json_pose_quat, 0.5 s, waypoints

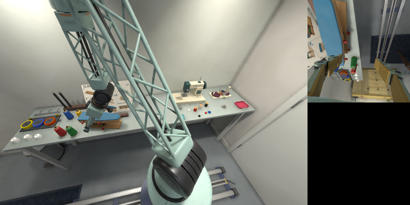R 643 78 229, 46 33 -83, -59 81 0, 116. Base. Camera 30 146 850, 44 -56 -70, -79 -61 0
{"arm": {"position": [0.643, 0.078, 0.229], "rotation": [0.280, -0.295, 0.909, 0.090], "gripper": 0.116}, "base": [0.000, 0.000, 0.000]}

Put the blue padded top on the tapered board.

{"done": true}
